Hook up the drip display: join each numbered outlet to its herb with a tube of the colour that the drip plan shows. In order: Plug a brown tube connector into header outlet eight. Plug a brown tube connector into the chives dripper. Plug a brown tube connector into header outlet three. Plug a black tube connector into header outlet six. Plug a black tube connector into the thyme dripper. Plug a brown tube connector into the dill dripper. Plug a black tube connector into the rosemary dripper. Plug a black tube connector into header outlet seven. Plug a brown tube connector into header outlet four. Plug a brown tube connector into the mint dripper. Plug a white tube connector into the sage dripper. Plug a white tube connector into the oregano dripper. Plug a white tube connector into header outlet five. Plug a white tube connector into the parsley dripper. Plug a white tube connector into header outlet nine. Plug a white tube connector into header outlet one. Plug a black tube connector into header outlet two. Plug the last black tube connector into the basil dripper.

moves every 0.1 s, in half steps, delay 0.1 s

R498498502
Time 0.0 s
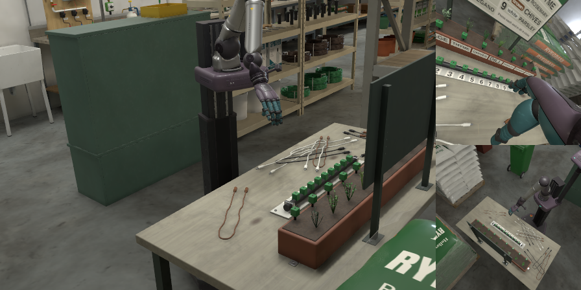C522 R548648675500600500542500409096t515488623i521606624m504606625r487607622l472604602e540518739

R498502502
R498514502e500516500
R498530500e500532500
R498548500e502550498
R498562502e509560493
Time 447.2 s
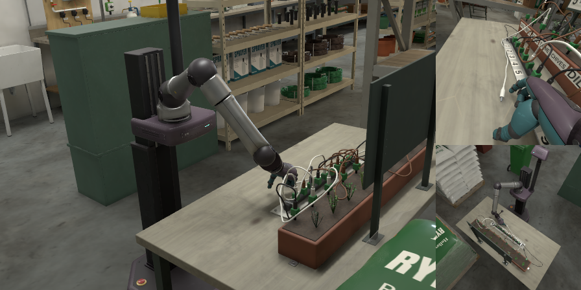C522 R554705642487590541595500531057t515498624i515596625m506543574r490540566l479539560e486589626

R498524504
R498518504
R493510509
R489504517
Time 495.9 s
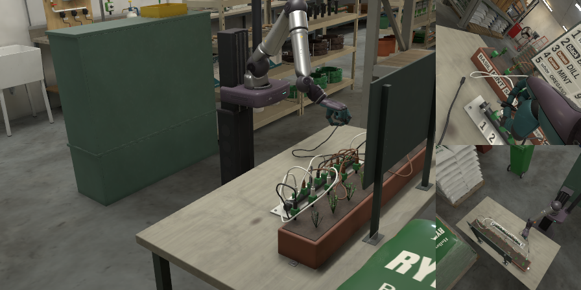C522 R623671701516596477592477468001t518535606i519557608m507546562r490543556l478542551e586556769

R470494479467462507500
R470496479467464505500
R470496479467462505500
R470496479468462503500
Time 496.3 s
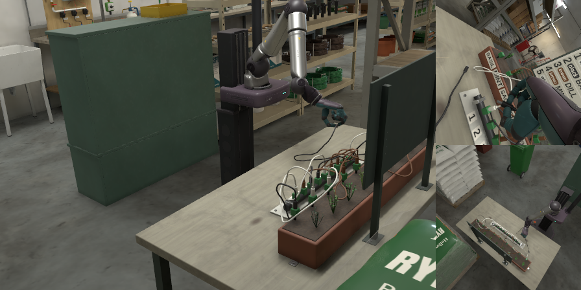C522 R619671697518591463597478492001t518535606i519557608m507546562r490543556l478542551e585557767

R470494479468462503500
R470496479468462501500
R472496478468460499500
R474496474470460500500
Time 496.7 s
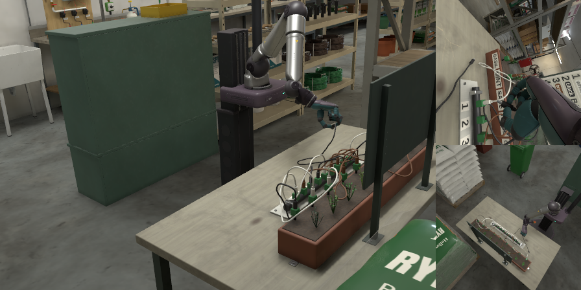C522 R614670693526584452597480517001t518535606i519557608m507546562r490543556l478542551e585559762

R478496470470460498500
R487496469470460498500
R495500465470458496500
R505500464470458494500
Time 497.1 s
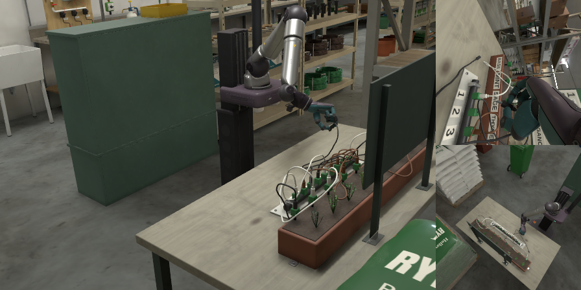C522 R612669688538574445590485542001t518535606i519557608m507546562r490543556l478542551e583563756

R517504463471460492500
R527506462469462489500t501509496i501490494m500500501
R535512461467466487500
R542524459463472483500
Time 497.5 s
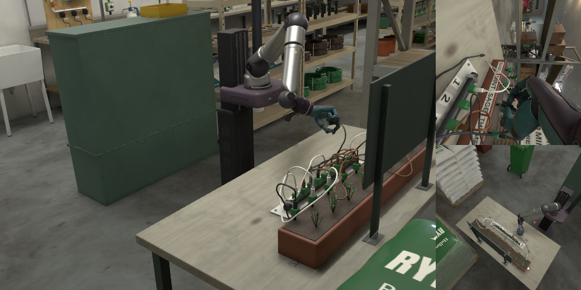C522 R616669681556561444575491565001t519535606i518557608m507546563r490543556l478542551e583572746

R539546463465482481500
R533568471467492481500
R520574482477498484500i502490493
R509572493t501510495i503489493
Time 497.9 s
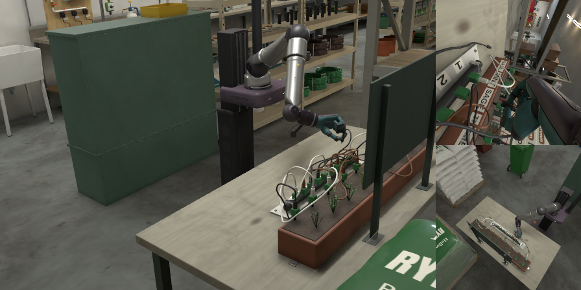C522 R622676676565546440570496572001t519535606i518557608m507546563r490543556l478542551e583580740

R502560498
R500550500i501489492
R500540500498500500500t501508496i494492494
R500532502t503508496
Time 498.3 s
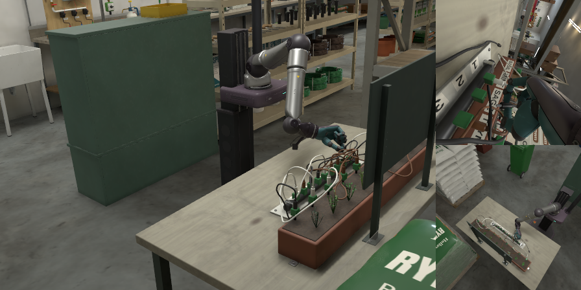C522 R623686675566542438570497572000t517535607i527555607m507546563r490543556l478542551e583590735

R500520502
Ri502492495
hold
Rt500509496i502492496
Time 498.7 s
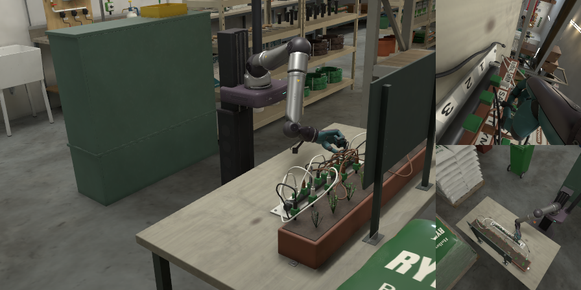C522 R623690675566542438569497572001t519535606i519557608m507546563r490543556l478542551e584593733

hold
hold
hold
hold
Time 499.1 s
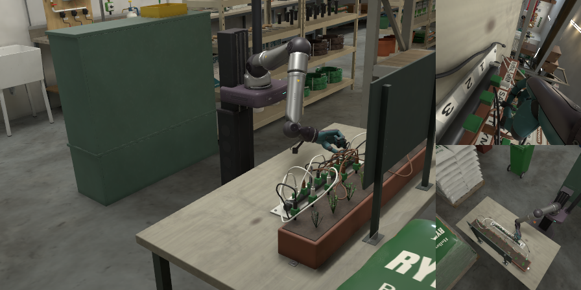C522 R623690675566542438570497572001t519535606i520557608m507546563r490543556l478542551e584593733

hold
R500504502487500491500
R500508504477500482500
R500512504477500484500
R498510502
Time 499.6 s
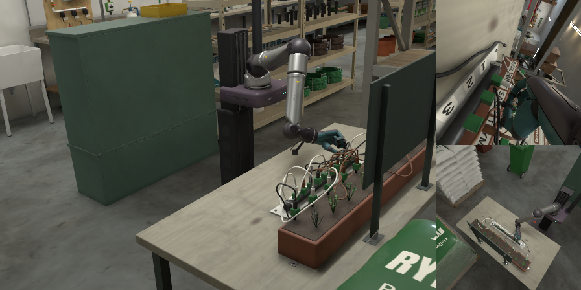C522 R623690675568536436569498572001t519535606i520557608m507546563r490543556l478542551e583595732

R498508500492500495500
R500508502
R500510502
R500510502
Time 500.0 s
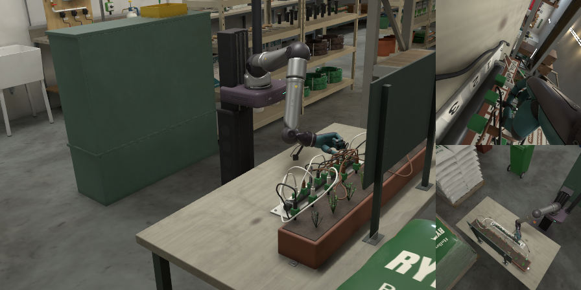C522 R623692675569529434569500572001t518535606i520557608m507546563r490543556l478542551e582598731

Rt501511495i501489494
R498508502t502513493i502487492
Rt503514492i502486491
Rt504516491i504484490
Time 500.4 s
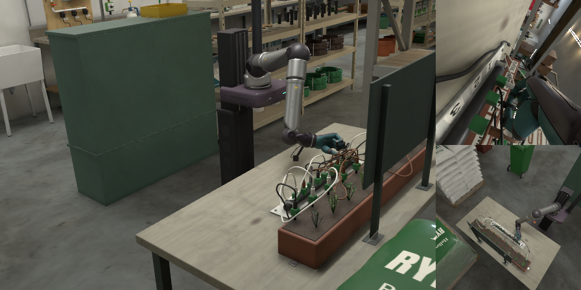C522 R623692675569528433569500572001t516536606i518557609m507546563r490543556l478542551e582599730

Rt504518489i504482488
Ri504482487
R498508502
R498512502502500500500t504518489
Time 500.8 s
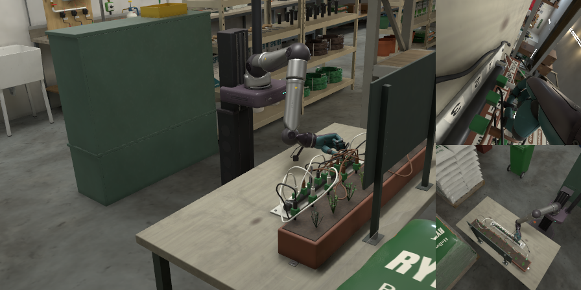C522 R623692675569528433569500572001t516536606i518557609m507546563r490543556l478542551e582599730

R498518502
R498522502
R496524502502500500500
hold
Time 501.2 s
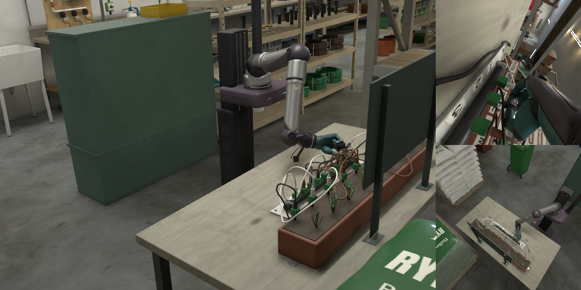C522 R624693675569528434569500572000t514536605i519557609m507546563r490543556l478542551e582599730

R494520503
R492518503502500500500
R490518503
R490518505504500498500
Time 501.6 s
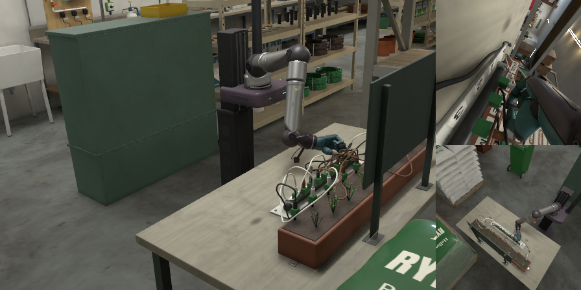C522 R624694675570528434569499572000t511537605i519557609m507546563r490543556l478542551e582600730

hold
hold
hold
R490510503
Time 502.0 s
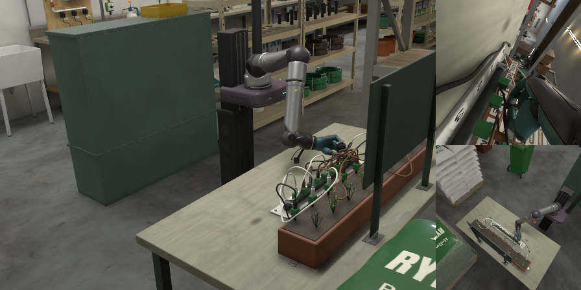C522 R624694675570528434569498572000t511537605i519557609m507546563r490543556l478542551e582601729

R488504501
R488498501
R488492499
hold
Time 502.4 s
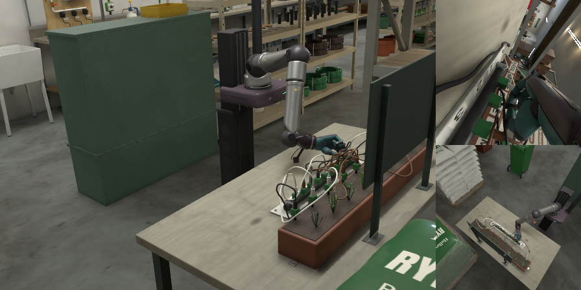C522 R624694675570529434569497572000t512537605i519557609m507546563r490543556l478542551e582600730

hold
hold
R494498501
hold
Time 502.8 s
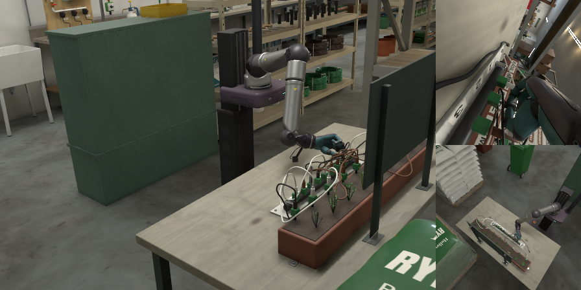C522 R623693675570529434569497572000t515536606i519557609m507546563r490543556l478542551e581599730

hold
Rt504516491i503483489
Rt504512494i502487493m500500499
Rt503508496i501490495
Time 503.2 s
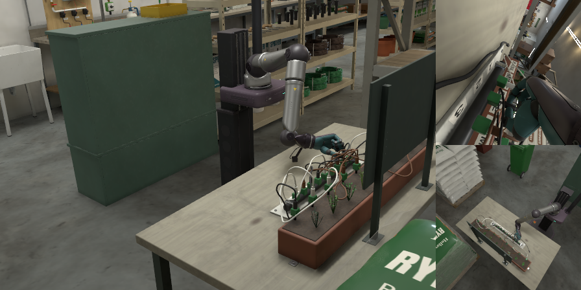C522 R622693675570529434569497572000t515536606i519557608m507546563r490543556l478542551e581599730

R500500502t504509496i501489494
R502500502t503512494i501487492
R504498500t503510495i502489494
Rt504512494i502488492
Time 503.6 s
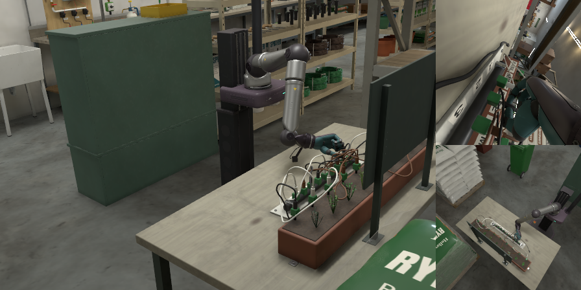C522 R623693675570529434569497572000t515536606i520557609m507546562r490543556l478542551e581599730

R504500500t504514493i501486491m500500501
R502502500t503510495i502489494
R502506502t503509496i502490495
R500508502
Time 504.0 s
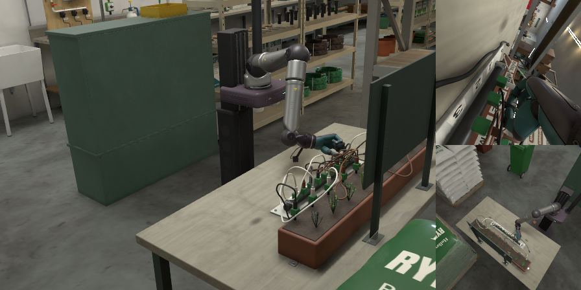C522 R623693675570529434569497572001t515536606i518557609m507546563r490543556l478542551e581599730

R500510502t503511495i502489493
Rt504513493i502487491
Rt505515492i503485490
Rt506516491i504484489
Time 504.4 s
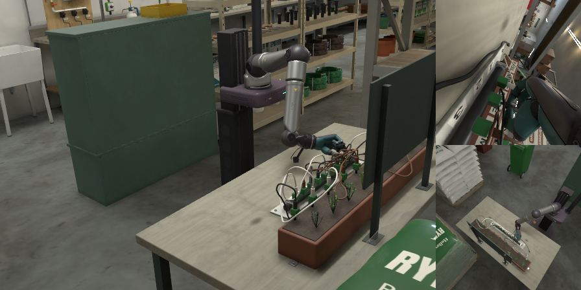C522 R624693675570528434569497572000t514536606i519557609m507546563r490543556l478542551e582600730

Rt506518490i503482488
Rt506519489i503481487
hold
hold
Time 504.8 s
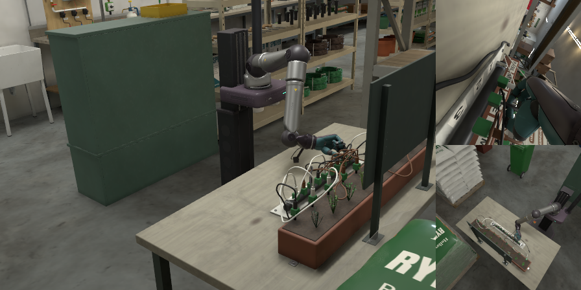C522 R624693675570529434569497572000t514536606i519557609m507546563r490543556l478542551e582600730

R496502502
R496498502
R498496502
R502498500
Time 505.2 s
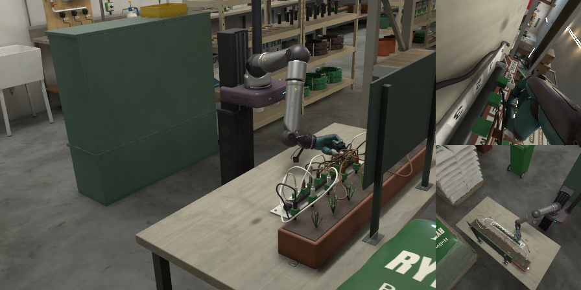C522 R624693675570529434569497572000t514536606i519557609m507546563r490543556l478542551e582600730

R502500500
R502504500
R500506502t505515492i503485490
R500508502
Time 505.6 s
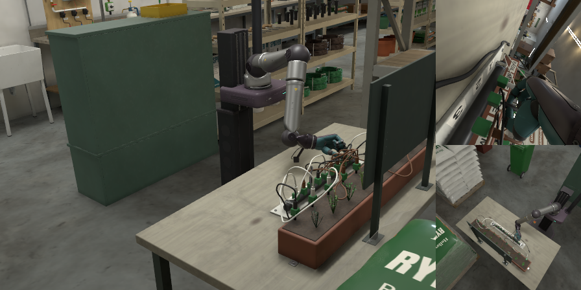C522 R624693674570529434569497572000t514536606i519557609m507546563r490543556l478542551e582600730

R498508502t505517490i503483488
Rt506519489i504482487
R498508502
hold
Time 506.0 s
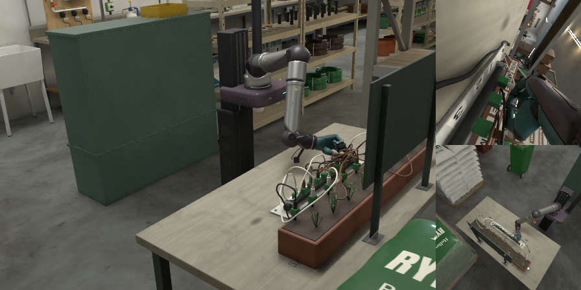C522 R624694674570529434569497572000t513536606i519557609m507546563r490543556l478542551e582600730

hold
R494506501
hold
R492506503
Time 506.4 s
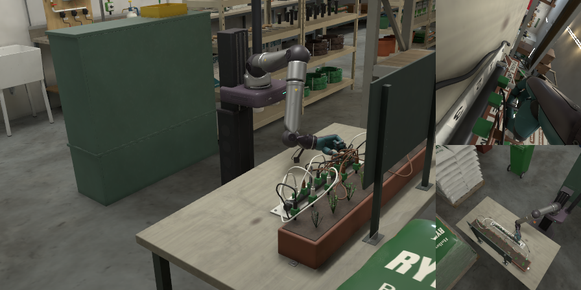C522 R624694674570529434569497572000t513536606i519557609m507546563r490543556l478542551e582600730

R490506503
R490508503
R492510501
hold
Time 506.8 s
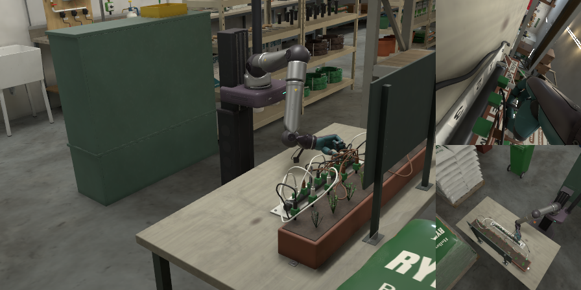C522 R624694674570528434569497572000t513536606i519557609m507546563r490543556l478542551e582600729

hold
R492510501500502502500
hold
hold
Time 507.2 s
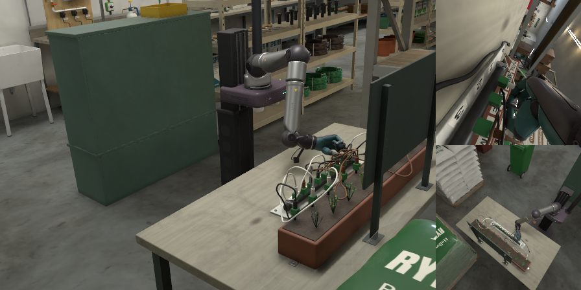C522 R624694674570528434569497572000t513537606i519557609m507546563r490543556l478542551e582601729

hold
hold
R494504501
R494500501
hold
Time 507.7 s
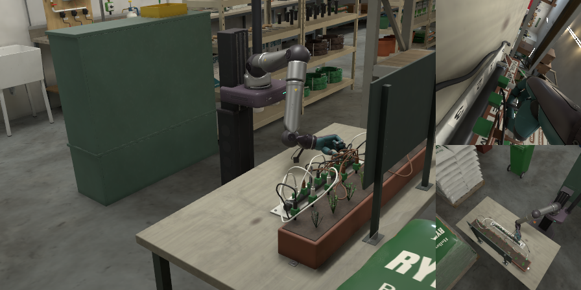C522 R624694674569529434569498572000t513537606i519557609m507546563r490543556l478542551e582600730

hold
R494502501
R494504501
R494506501
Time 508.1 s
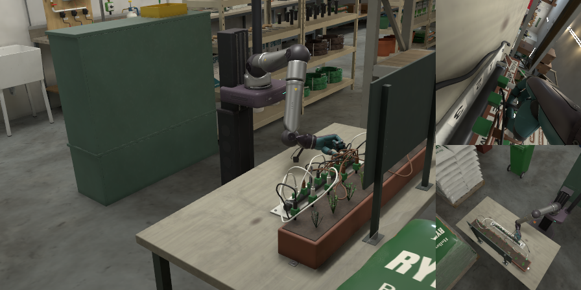C522 R624693674569529434570498572000t513536606i519557609m507546563r490543556l478542551e582600730

R494508501
hold
hold
R494506501502500498500
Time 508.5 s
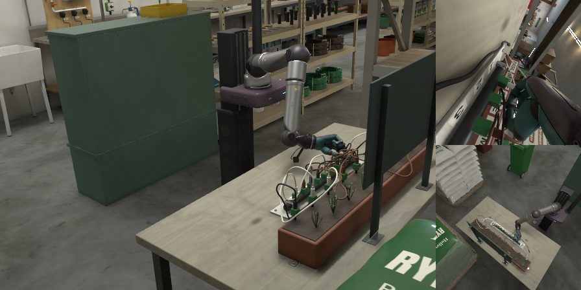C522 R624693674569529434570498572000t513537606i519557609m507546563r490543556l478542551e582600730

R494504501504500496500
R494506501504500496500
R496508502504500496500
R494512501504500496500
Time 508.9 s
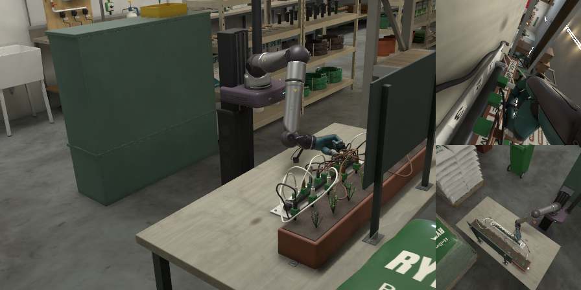C522 R623693674570528434569495572000t513536606i519557609m507546563r490543556l478542551e581600729

R494514501
R492518501504500498500
R492518501
R492518501
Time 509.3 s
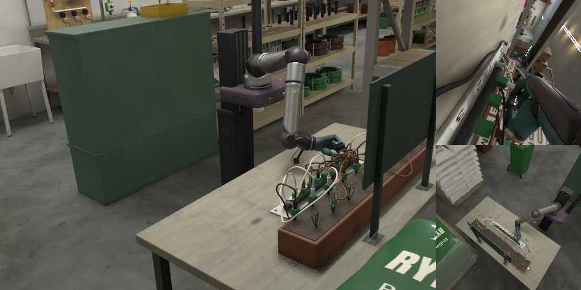C522 R623694674571528435569493572000t512537606i519557609m507546563r490543556l478542551e580602728

R492518503502500500500
hold
hold
hold
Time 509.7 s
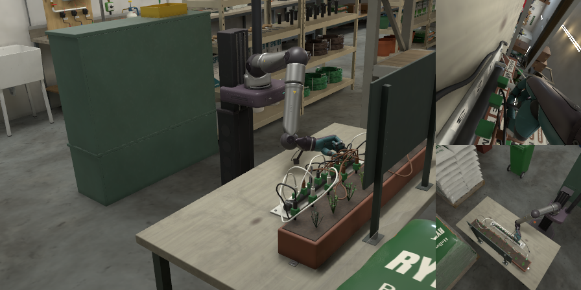C522 R624694674571528435569492572000t511537605i518557609m507546563r490543556l478542551e580602728

hold
hold
R490514503
hold
R488516503
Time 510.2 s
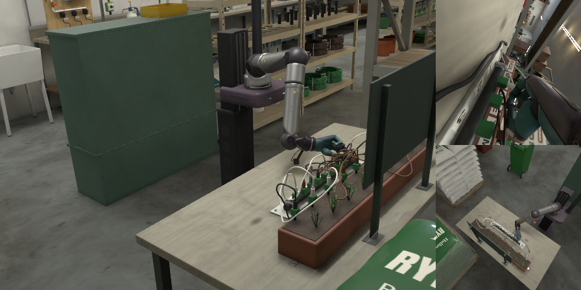C522 R624694674571528435569492572000t511537605i518557609m507546563r490543556l478542551e580602728

hold
hold
hold
R490518505
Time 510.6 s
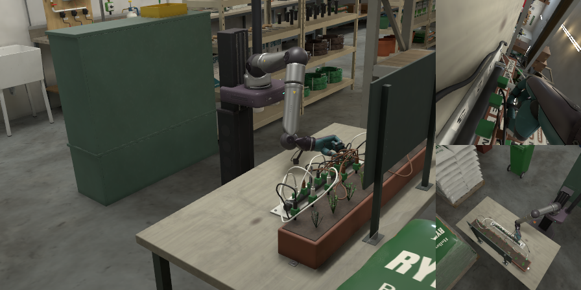C522 R623694674571528435569492572000t511537605i518557609m507546563r490543556l478542551e580602728

hold
hold
R490516503
hold
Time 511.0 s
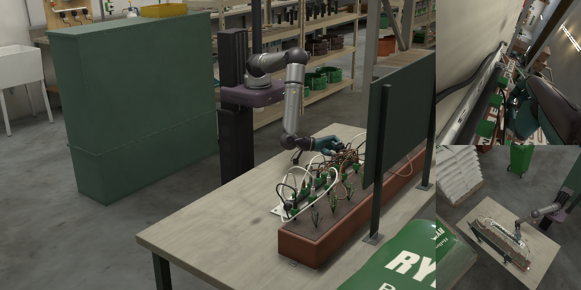C522 R623694675571528435569492572000t511537605i518557609m507546563r490543556l478542551e580602728

hold
R492512503500500504500
R492508503498500504500
R492504503496500506500
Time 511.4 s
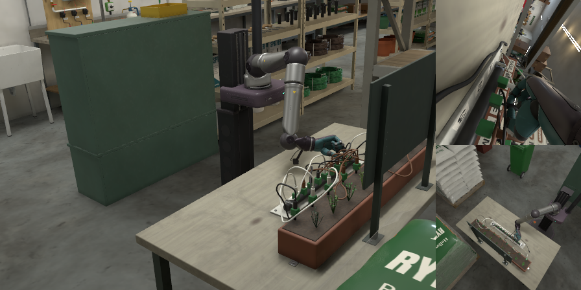C522 R623694675571528435569492572000t511537605i518557609m507546563r490543556l478542551e580602728

R494502501496502506500
R494500501496502506500
R494498501496500506500
R494498501
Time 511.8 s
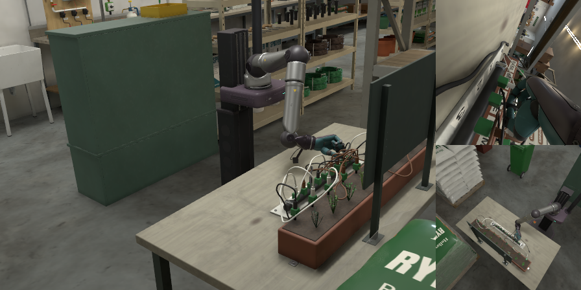C522 R623694675570529434570496572000t513537606i519557609m507546563r490543556l478542551e581601729

R496496502
R496496502
R498494502
Rt506517490i504482488
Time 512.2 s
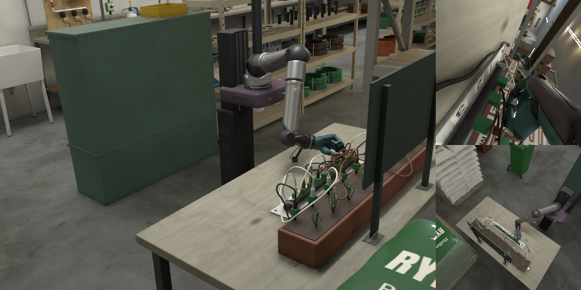C522 R622693674569529434569497572000t514537606i519557609m507546563r490543556l478542551e581600730

Rt505512494i503486492m500500499
Rt504509496i502490494
hold
hold
